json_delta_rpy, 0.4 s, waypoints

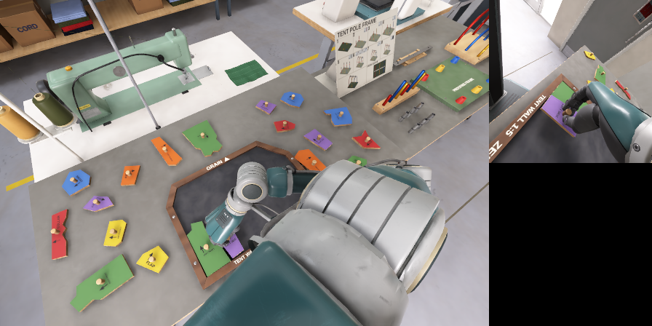R 227 -105 63, -1 0 -100, 5 100 0, 4, tips 15 35 124, 24 55 126, 7 52 125, -10 43 56, -22 42 51. Base. Head -44 59. Camera 99 -51 697, 37 -35 -86, -70 -72 0

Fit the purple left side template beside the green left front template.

{"arm": {"position": {"x": 0.5, "y": 0.4, "z": -10.2}, "rotation": {"roll": 0.1, "pitch": 0.0, "yaw": -2.7}, "grip": 0.00, "thumb": {"thumb_x": 2.8, "thumb_y": 7.6, "thumb_z": -2.1}, "index": {"index_x": -2.5, "index_y": -9.2, "index_z": -3.3}, "middle": {"middle_x": 0.0, "middle_y": 0.0, "middle_z": 0.1}, "ring": {"ring_x": -0.1, "ring_y": 0.3, "ring_z": -0.2}, "little": {"little_x": 0.7, "little_y": -0.4, "little_z": 0.5}}, "base": {"forward": -0.1, "left": -0.1, "turn_left": 0.0}}
